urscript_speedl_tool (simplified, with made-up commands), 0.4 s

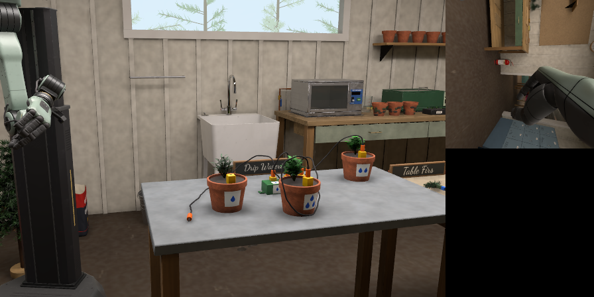R -615 246 1195, -55 64 -54, 65 -8 -75, 13, tips 19 33 149, 21 78 150, 8 52 90, -14 48 79. Base. Camera 543, 0 21 98, 100 0 0

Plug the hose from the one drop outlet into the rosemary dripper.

speedl(in_tool([0.000, 0.000, 0.000, 0.00, 0.00, 0.00]), a=5)
rq_move(226)
set_thumb([0.000, 0.000, 0.000])
set_index([0.000, 0.000, 0.000])
set_middle([0.000, 0.000, 0.000])
set_ring([0.000, 0.000, 0.000])
set_base([0.208, 0.019, 0.457])
